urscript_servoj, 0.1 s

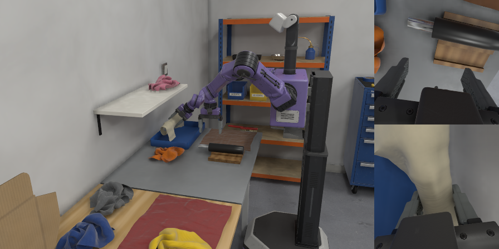R joints 101 8 50 67 -106 -48 9, 733 -61 96, 73 -1 -68, 68 -1 73, 52. L joints 146 37 29 121 -41 -66 -21, 430 206 151, 0 0 -100, -100 -1 0, 94. Torso joints 735. Base. Camera 57 1772 732, 29 -90 -32, -95 -30 -3
servoj([1.7658, 0.1377, 0.8769, 1.1701, -1.8575, -0.8299, 0.1619]) # right
rq_move(114) # right
servoj([2.5396, 0.6507, 0.5072, 2.1105, -0.7120, -1.1575, -0.3608]) # left
rq_move(0) # left
set_torso([0.735])
set_base([0.000, 0.000, 0.0000])

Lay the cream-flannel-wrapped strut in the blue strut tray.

servoj([1.6697, 0.0744, 0.9027, 0.9684, -1.8375, -0.7742, 0.0394]) # right
rq_move(138) # right
servoj([2.5420, 0.6531, 0.5047, 2.1164, -0.7166, -1.1540, -0.3589]) # left
set_torso([0.736])
set_base([0.000, 0.000, 0.0005])
